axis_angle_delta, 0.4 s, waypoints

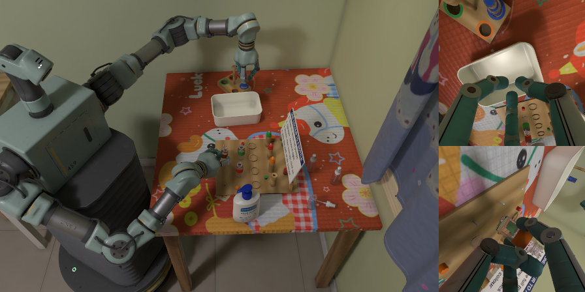R 433 309 75, 6 84 -54, 15 52 84, 29, tips 0 28 102, 18 5 151, -19 6 152. L 362 648 173, 1 1 -100, 75 67 1, 13, tips 0 14 147, 12 -7 147, -14 -8 147. Base. Camera 836 -369 1102, -33 54 -77, 87 48 -3

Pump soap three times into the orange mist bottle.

right position: 4.2 -12.6 2.6; rotation: -0.77 0.44 -0.46 16.9; gripper: 1.4; thumb: 0.0 0.0 0.0; index: -1.9 -0.3 -0.7; middle: 1.9 -0.4 -0.7
left position: 6.2 -12.3 1.5; rotation: -0.03 0.00 1.00 17.4; gripper: 0.0; thumb: 0.0 -1.0 0.0; index: -0.8 0.4 0.0; middle: 0.8 0.5 0.0
base: 0.0 0.0 0.0
